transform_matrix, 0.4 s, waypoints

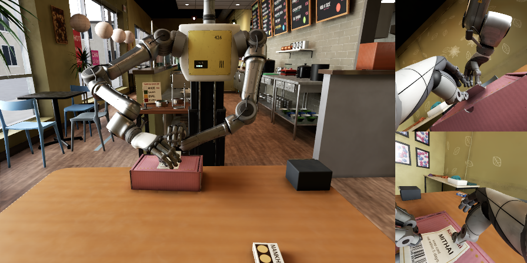R 631 -167 859, 3 62 -78, 79 47 40, 66, tips 12 8 133, 25 91 135, 7 90 135, -11 92 131. L 511 -172 866, 88 0 -47, -47 1 -88, 23, tips 15 -29 135, 25 -68 136, 7 -68 136, -11 -68 131. Base. Camera 1420 -93 1193, -96 2 -28, 2 100 0
right matrix: -0.616 0.787 0.026 0.631 0.627 0.470 0.621 -0.167 0.477 0.398 -0.784 0.859; gripper: 0.066; thumb: 0.012 0.008 0.133; index: 0.025 0.091 0.135; middle: 0.007 0.090 0.135; ring: -0.011 0.092 0.131
left matrix: -0.006 -0.470 0.883 0.511 -1.000 0.012 0.000 -0.172 -0.011 -0.883 -0.470 0.866; gripper: 0.023; thumb: 0.015 -0.029 0.135; index: 0.025 -0.068 0.136; middle: 0.007 -0.068 0.136; ring: -0.011 -0.068 0.131
base: 0.000 0.000 0.000

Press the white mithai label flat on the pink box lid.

right matrix: -0.632 0.774 0.041 0.631 0.622 0.474 0.623 -0.167 0.463 0.419 -0.781 0.853; gripper: 0.070; thumb: 0.011 0.005 0.133; ring: -0.011 0.091 0.131
left matrix: -0.008 -0.474 0.880 0.505 -1.000 0.012 -0.003 -0.174 -0.009 -0.880 -0.474 0.869; gripper: 0.019; thumb: 0.016 -0.033 0.133; index: 0.026 -0.068 0.136
